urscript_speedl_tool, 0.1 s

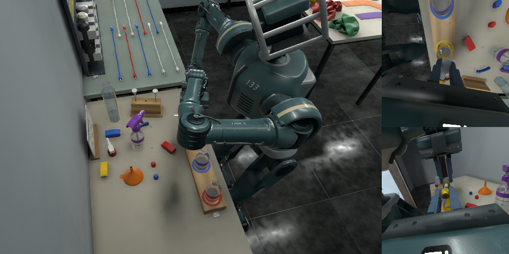R 53 908 876, -1 -7 -100, -100 -5 2, 19. L 49 899 786, 0 100 0, -100 0 2, 20. Base. Camera 1087, 3 78 63, 100 -4 0

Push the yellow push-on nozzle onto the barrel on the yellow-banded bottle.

speedl(in_tool([0.000, 0.000, 0.000, 0.00, 0.00, 0.00]), a=5) # right
rq_move(255) # right
speedl(in_tool([0.000, 0.000, 0.000, 0.00, 0.00, 0.00]), a=5) # left
rq_move(255) # left
set_base([0.000, 0.000, 0.00])
